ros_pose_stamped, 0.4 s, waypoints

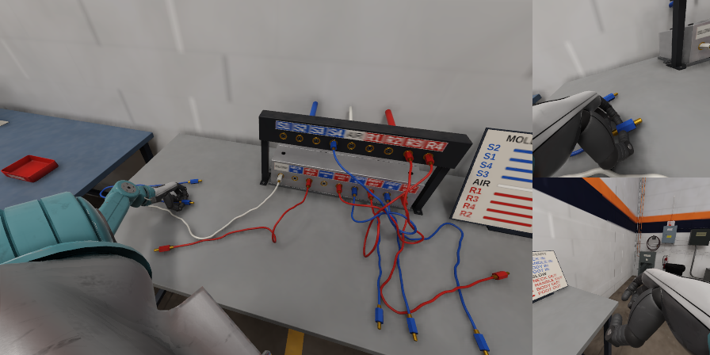R 395 -475 1065, 68 22 -70, 52 -81 25, 17, tips 17 24 106, 17 69 108, 6 43 74. L 313 645 821, 33 -33 -88, -80 -59 -8, 3, tips 17 -34 106, 18 -60 108, 6 -44 64. Base. Head 42 42. Camera 106 56 1449, 55 50 -67, 67 -74 0
right_pose: {position: {x: 0.3946, y: -0.4755, z: 1.0649}, orientation: {x: 0.871, y: 0.304, z: 0.385, w: 0.010}}
right_gripper: {position: 0.0169}
right_thumb: {thumb_x: 0.0167, thumb_y: 0.0244, thumb_z: 0.1064}
right_index: {index_x: 0.0169, index_y: 0.0692, index_z: 0.1080}
right_middle: {middle_x: 0.0064, middle_y: 0.0434, middle_z: 0.0744}
left_pose: {position: {x: 0.3128, y: 0.6452, z: 0.8212}, orientation: {x: 0.863, y: -0.445, z: 0.229, w: 0.074}}
left_gripper: {position: 0.0032}
left_thumb: {thumb_x: 0.0174, thumb_y: -0.0337, thumb_z: 0.1058}
left_index: {index_x: 0.0181, index_y: -0.0599, index_z: 0.1076}
left_middle: {middle_x: 0.0063, middle_y: -0.0438, middle_z: 0.0638}
base: {forward: 0.0000, left: 0.0000, turn_left: 0.000}
head: {pan: 0.735, tilt: 0.734}

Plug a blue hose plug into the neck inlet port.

right_pose: {position: {x: 0.3945, y: -0.4756, z: 1.0650}, orientation: {x: 0.871, y: 0.304, z: 0.385, w: 0.010}}
right_thumb: {thumb_x: 0.0162, thumb_y: 0.0247, thumb_z: 0.1066}
right_index: {index_x: 0.0169, index_y: 0.0697, index_z: 0.1081}
right_middle: {middle_x: 0.0064, middle_y: 0.0434, middle_z: 0.0745}
left_pose: {position: {x: 0.2928, y: 0.6512, z: 0.8704}, orientation: {x: 0.862, y: -0.446, z: 0.230, w: 0.074}}
left_gripper: {position: 0.0000}
left_thumb: {thumb_x: 0.0196, thumb_y: -0.0427, thumb_z: 0.1009}
left_index: {index_x: 0.0204, index_y: -0.0489, index_z: 0.1017}
left_middle: {middle_x: 0.0063, middle_y: -0.0454, middle_z: 0.0614}
